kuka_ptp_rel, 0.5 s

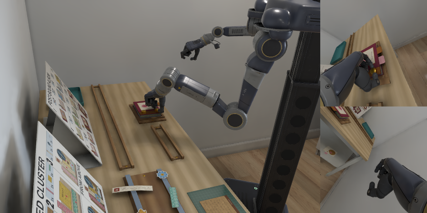R joints 105 75 -101 110 82 -33 -36, 436 -396 141, 33 -17 -93, 83 53 20, 20, tips 16 23 106, 17 72 107, 6 44 74, -10 40 66, -21 39 59. L joints 2 17 -5 93 25 -82 -39, 495 111 33, -1 1 -100, -72 70 1, 8, tips 19 -30 107, 18 -62 108, 6 -44 65, -9 -41 58, -21 -40 53. Torso joints 591. Base. Camera 235 1258 639, 19 -88 -44, -97 -23 4

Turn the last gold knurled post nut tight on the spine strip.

R: PTP_REL {A1 0.10, A2 0.01, A3 0.01, A4 0.05, A5 0.09, A6 0.00, A7 -0.10}
R: GRIP(19.4)
L: PTP_REL {A1 3.95, A2 14.45, A3 -3.85, A4 -20.06, A5 15.03, A6 -17.37, A7 -37.77}
L: GRIP(0.0)
L: SET_middle({middle_x 0.0, middle_y -1.8, middle_z -2.3})
L: SET_ring({ring_x -0.7, ring_y -2.0, ring_z -2.3})
L: SET_little({little_x -0.5, little_y -1.3, little_z -2.0})
